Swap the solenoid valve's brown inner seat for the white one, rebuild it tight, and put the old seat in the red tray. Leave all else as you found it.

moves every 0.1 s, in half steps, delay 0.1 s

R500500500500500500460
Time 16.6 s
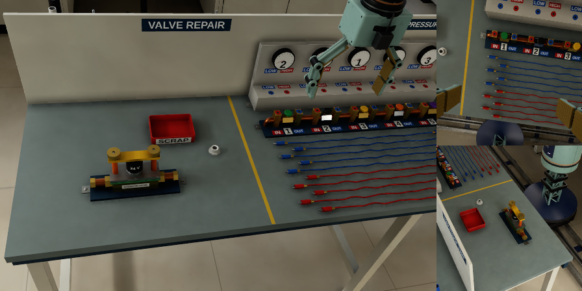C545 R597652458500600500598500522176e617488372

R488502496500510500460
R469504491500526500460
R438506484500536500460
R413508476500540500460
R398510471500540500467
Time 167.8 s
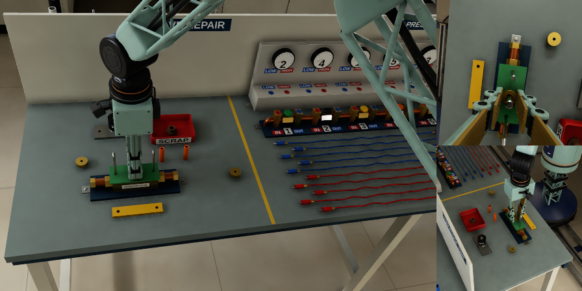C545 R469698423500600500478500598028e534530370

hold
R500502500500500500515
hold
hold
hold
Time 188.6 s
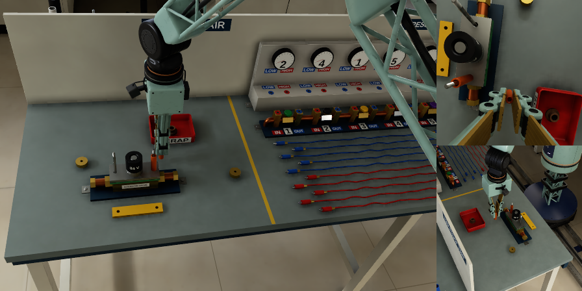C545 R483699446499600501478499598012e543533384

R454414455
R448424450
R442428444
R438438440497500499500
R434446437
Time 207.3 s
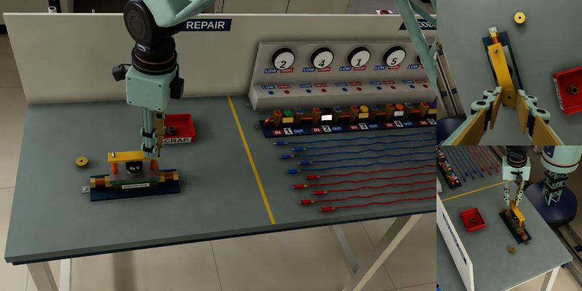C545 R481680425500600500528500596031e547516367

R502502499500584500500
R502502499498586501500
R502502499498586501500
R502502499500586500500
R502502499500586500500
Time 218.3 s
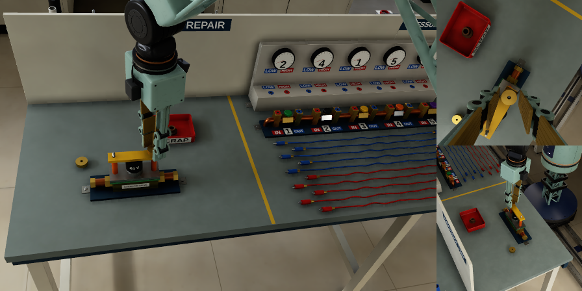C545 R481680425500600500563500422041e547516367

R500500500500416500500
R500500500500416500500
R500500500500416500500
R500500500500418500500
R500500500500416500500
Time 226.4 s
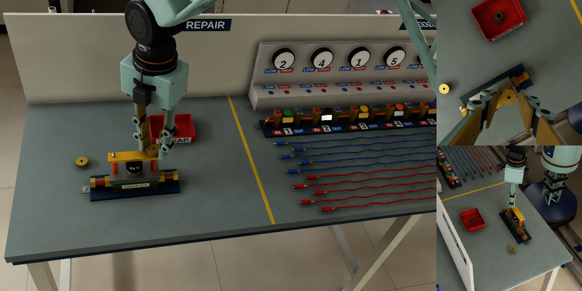C545 R481680425500600500594500465041e547516367

R500500500500416500500
R500500500500416500500
R500500500500418500500
R500500500500418500500
R502500499500416500500
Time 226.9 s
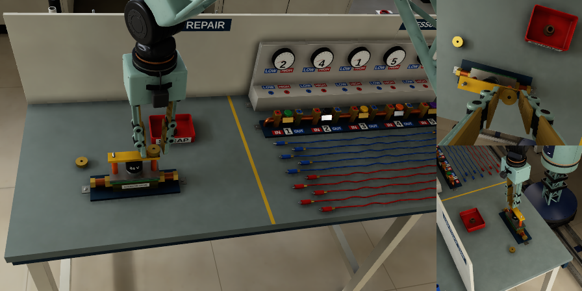C545 R481680425500600500592500540041e547516367

R500500500500416500500
R500500500500418500500
R500500500500418500500
R500500500500416500500
R500500500500416500500
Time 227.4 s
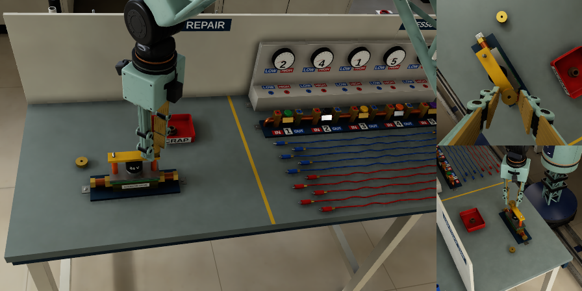C545 R481680425500600500539500592041e547516367

R500500500500416500500
R500500500501416502500
R500500500501418502500
R500500500500418500500
R500500500500416500500
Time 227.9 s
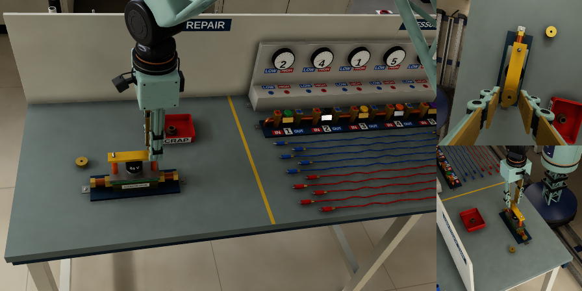C545 R481680425500600500464500593041e547516367

R500500500500416500500
R500500500500416500500
R500500500500416500500
R500500500500416500500
R500500500500418500500
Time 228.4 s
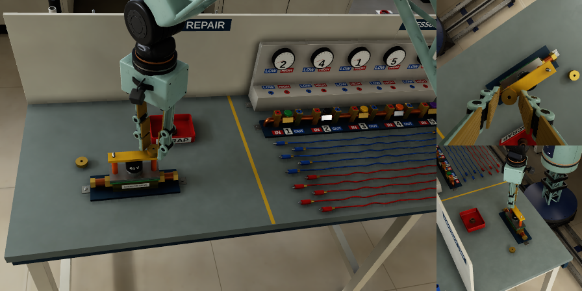C545 R481680425500600500409500542041e547516367

R500500500500418500500
R500502500500428500460
R500500500500484500500
R500500500500546500500
R500500500500580500500
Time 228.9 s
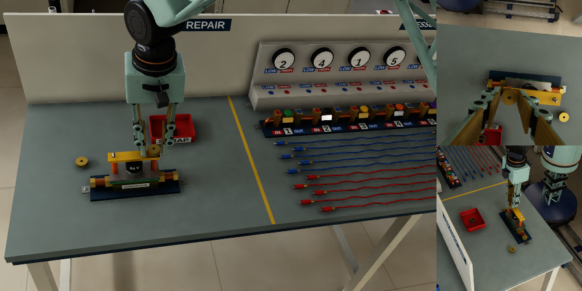C545 R481680425500600500401500486031e546517367

R500500500500586500500
R500500500500584500500
R500500500500584500500
R500500500500584500500
R500500500500584500500
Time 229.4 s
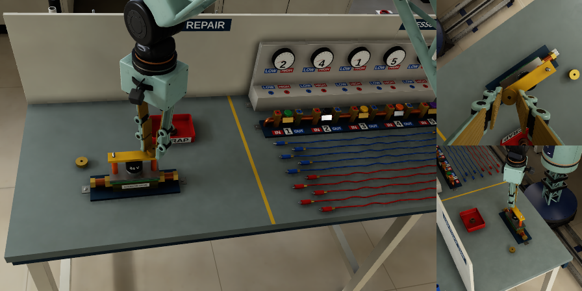C545 R481680425500600500418500557031e547516367

R500500500500584500500
R500500500500584500500
R500500500500584500500
R500500500500582500500
R500500500500582500500
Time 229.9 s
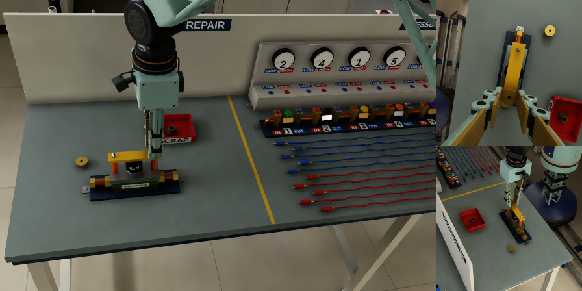C545 R481680425500600500481500598031e547516367

R500500500500584500500
R500500500500584500500
R500500500500582500500
R500500500500582500500
R500500500500584500500
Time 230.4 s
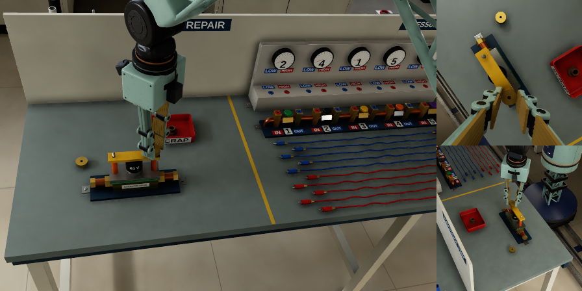C545 R481680425500600500553500585031e547516367

R500500500500584500500
R500500500500584500500
R500500500500584500500
R500500500500584500500
R500500500500584500500
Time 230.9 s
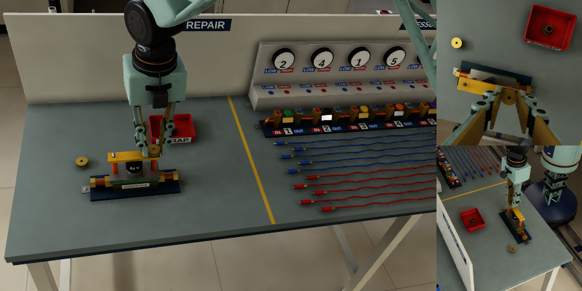C545 R481680425500600500597500524031e547516367

R500500500500582500500
R500500500500584500500
R500500500500584500500
R500500500500584500500
R500500500500584500500
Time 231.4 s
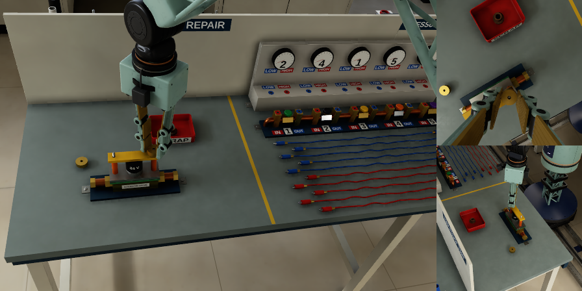C545 R481680425500600500587500450031e546516367

R500500500500582500500
R500500500500584500500
R500500500500584500500
R500500500500584500500
R500500500500582500500
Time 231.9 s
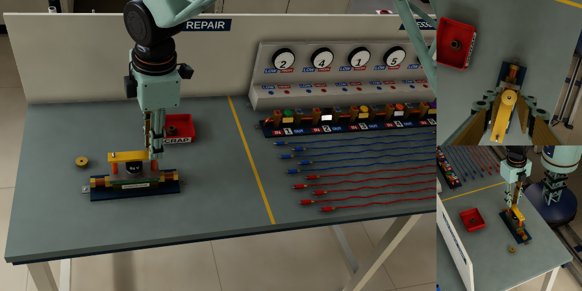C545 R481680425500600500527500404031e546516367

R500500500500584500500
R500500500500584500500
R500500500500578500500
R500500500500550500500
hold
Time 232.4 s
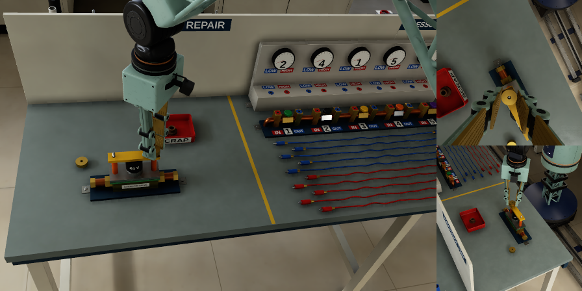C545 R481680425500600500455500411031e546517367

hold
hold
R500500500500466500510
R500500500500432500500
R500500500500416500500
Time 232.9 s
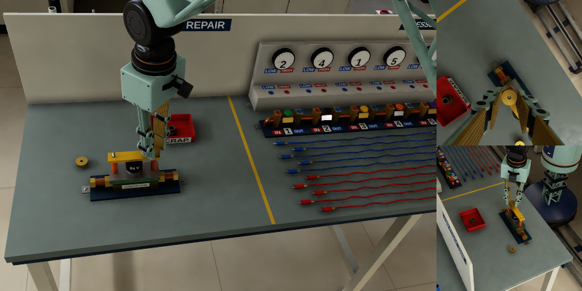C545 R481680425500600500455500411031e546517367

R500500500500416500500
R500500500500416500500
R500500500500416500500
R500500500500416500500
R500498500500416500500
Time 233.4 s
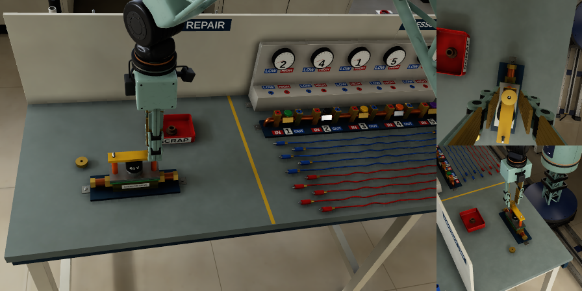C545 R481680425500600500529500404041e546516367

R500498500500416500500
R500500500500416500500
R500502500500418500500
R500500500500418500500
R500500500500416500500
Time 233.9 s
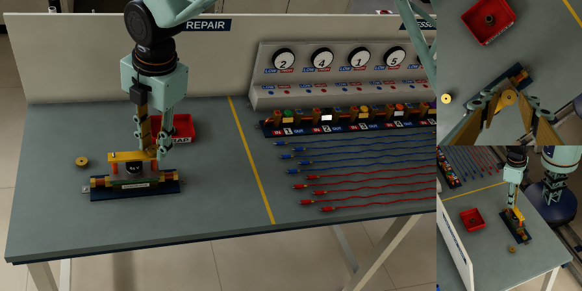C545 R481680425500600500587500451041e547516367

R500500500500416500500
R500500500499416498500
R500500500499416498500
R500500500500416500500
R500500500500418500500
